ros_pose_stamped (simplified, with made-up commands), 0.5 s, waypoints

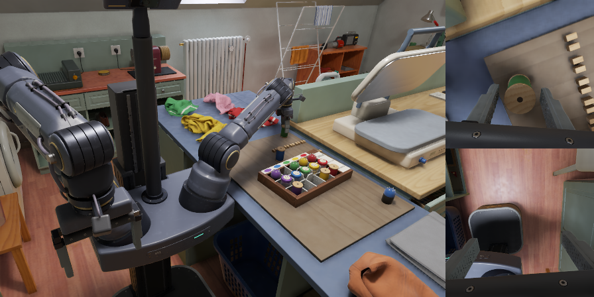R 370 -246 1137, 0 0 -100, 0 -100 0, 110. L -197 769 912, 6 12 -99, 89 -45 0, 54. Base. Camera 813 -304 1598, -71 49 -50, 55 84 4
right_pose: {position: {x: 0.3696, y: -0.2462, z: 1.1366}, orientation: {x: 1.000, y: -0.001, z: 0.000, w: 0.000}}
right_gripper: {position: 0.1100}
left_pose: {position: {x: -0.1973, y: 0.7685, z: 0.9121}, orientation: {x: -0.848, y: -0.525, z: -0.059, w: 0.036}}
left_gripper: {position: 0.0543}
base: {forward: 0.0000, left: 0.0000, turn_left: 0.000}

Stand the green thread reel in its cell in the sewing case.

right_pose: {position: {x: 0.3696, y: -0.2464, z: 1.1366}, orientation: {x: 1.000, y: -0.001, z: 0.000, w: 0.000}}
left_pose: {position: {x: -0.1976, y: 0.7686, z: 0.9119}, orientation: {x: -0.847, y: -0.528, z: -0.058, w: 0.036}}
left_gripper: {position: 0.0303}
base: {forward: 0.0001, left: -0.0001, turn_left: 0.000}
